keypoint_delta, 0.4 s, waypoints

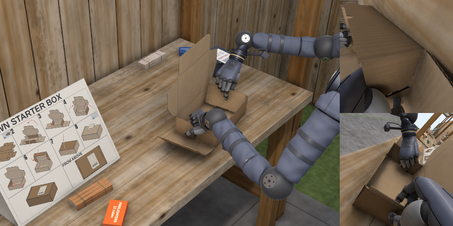R 234 1121 1703, -8 99 -11, -54 -14 -83, 4, tips 15 34 123, 16 62 124, 7 45 66, -10 41 59, -22 41 54. L 73 1156 1516, -72 64 26, -47 -18 -86, 0, tips 18 -36 107, 19 -50 107, 6 -46 63, -10 -43 56, -22 -42 51. Base. Camera 1180, 0 58 82, 100 -1 0

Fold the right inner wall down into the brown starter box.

R501503506496499489500499497t504529486i505472486m500500497r500501497l500501498 L499508499498498496502500504t505478483i503513493m500501500r500500500l500500500 B500500500
